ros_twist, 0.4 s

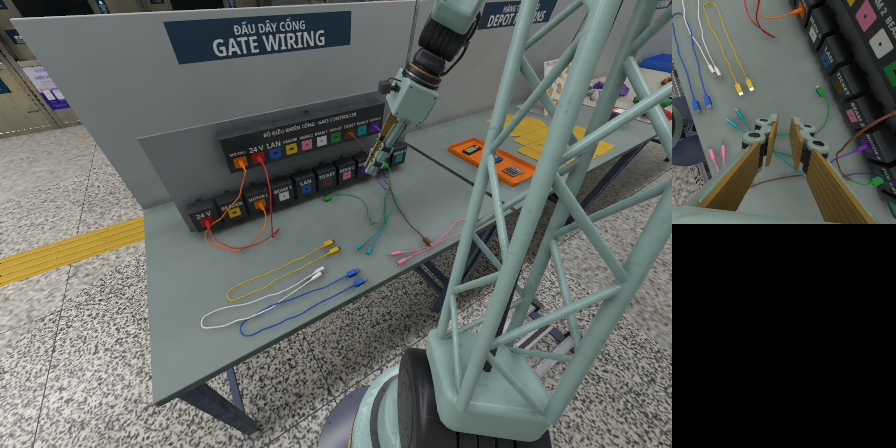R 576 -245 229, 18 31 -93, 87 -49 1, 20. Base. Head -29 44. Camera 51 171 630, 62 -35 -70, -48 -88 0

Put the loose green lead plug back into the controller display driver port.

twist: {linear: {x: 0.166, y: -0.042, z: 0.080}, angular: {x: 0.10, y: -0.07, z: -0.18}}
gripper: {position: 0.020}
cmd_vel: {linear: {x: 0.000, y: 0.000}, angular: {z: 0.000}}
head: {pan: 0.00, tilt: 0.00}
